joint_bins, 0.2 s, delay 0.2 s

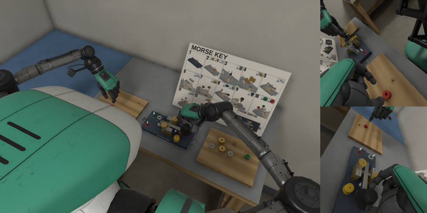R joints 88 51 -92 103 98 -48 -25, 486 -83 86, 3 1 -100, 33 95 2, 19, tips 10 23 124, 21 71 125, 7 45 66, -10 42 59, -22 41 53. L joints 86 63 -90 82 125 -78 -88, 476 287 79, 0 0 -100, 18 98 0, 17, tips 16 -25 125, 15 -69 125, 7 -44 74, -10 -40 66, -21 -39 59. Torso joints 284. Base. Camera -45 -220 849, 58 28 -77, 44 -90 1

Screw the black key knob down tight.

128 128 128 128 128 128 128 1 133 133 128 125 124 127 128 128 130 128 128 129 128 128 129 128 128 128 128 128 128 128 44 128 128 128 128 128 128 128 128 128 128 128 128 128 128 128 128 128 128 128
